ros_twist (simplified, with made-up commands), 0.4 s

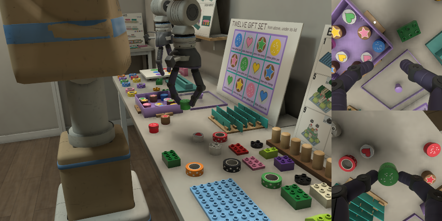R 269 -31 106, 0 0 -100, -64 77 0, 25, tips 0 -19 146, 0 22 146. L 307 328 121, 0 0 -100, 66 75 0, 38, tips 0 27 146, 0 -27 147. Base. Camera 15 -801 363, 23 92 -33, 96 -26 -5

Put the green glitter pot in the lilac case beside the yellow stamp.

right_twist: {linear: {x: -0.001, y: 0.002, z: 0.000}, angular: {x: -0.01, y: 0.00, z: 0.00}}
right_gripper: {position: 0.010}
right_thumb: {thumb_x: 0.000, thumb_y: 0.000, thumb_z: 0.000}
right_index: {index_x: 0.000, index_y: 0.000, index_z: 0.000}
left_twist: {linear: {x: -0.001, y: 0.002, z: 0.000}, angular: {x: -0.01, y: 0.00, z: 0.00}}
left_gripper: {position: 0.038}
left_thumb: {thumb_x: 0.000, thumb_y: 0.000, thumb_z: 0.000}
left_index: {index_x: 0.000, index_y: 0.000, index_z: 0.000}
cmd_vel: {linear: {x: -0.017, y: 0.252}, angular: {z: 0.000}}
